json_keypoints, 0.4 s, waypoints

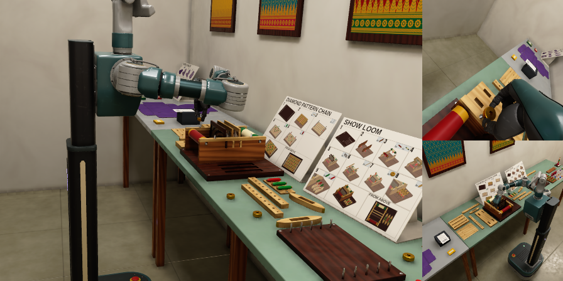R 416 159 969, 0 0 -100, -25 97 0, 11, tips 16 29 124, 15 65 126, 6 45 63, -10 43 56, -22 42 51. Base. Camera -181 -1612 1348, 33 91 -25, 94 -33 5
{"arm": {"points": [415.8, 159.0, 1089.0, 419.7, 144.2, 969.0, 411.7, 174.3, 969.1], "thumb": [16.3, 28.5, 124.3], "index": [14.9, 64.8, 125.9], "middle": [6.4, 44.5, 62.6], "ring": [-9.8, 43.2, 55.7], "little": [-22.0, 41.5, 50.8]}, "base": [0.0, 0.0, 0.000]}

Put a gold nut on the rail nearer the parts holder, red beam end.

{"arm": {"points": [415.5, 158.6, 1087.7, 418.3, 149.4, 967.6, 413.1, 168.7, 967.7], "thumb": [16.3, 38.5, 122.3], "index": [16.0, 54.4, 123.3], "middle": [6.4, 44.6, 62.7], "ring": [-9.9, 43.4, 55.4], "little": [-21.3, 40.7, 51.5]}, "base": [-0.1, 0.1, 0.000]}
